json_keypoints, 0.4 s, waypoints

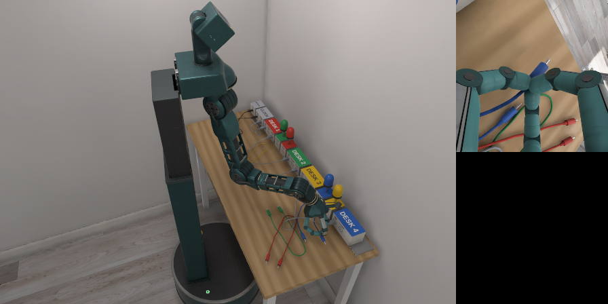R 416 -340 64, 9 -58 -81, -83 -49 26, 1, tips 0 -10 137, 4 2 134, -9 5 137. Base. Camera -72 -1094 1287, 11 74 -67, 98 -19 -4
{"arm": {"points": [405.8, -269.8, 160.4, 424.9, -335.0, 60.9, 407.7, -345.0, 66.3], "thumb": [0.0, -10.2, 137.2], "index": [4.2, 2.4, 134.2], "middle": [-9.3, 5.4, 137.4]}, "base": [0.0, 0.0, 0.000]}

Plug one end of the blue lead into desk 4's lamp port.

{"arm": {"points": [373.0, -283.3, 175.6, 426.7, -328.0, 76.8, 408.8, -352.6, 83.1], "thumb": [0.0, 7.8, 122.2], "index": [-13.8, -8.6, 116.3], "middle": [12.7, -7.6, 114.4]}, "base": [0.1, 0.0, 0.001]}
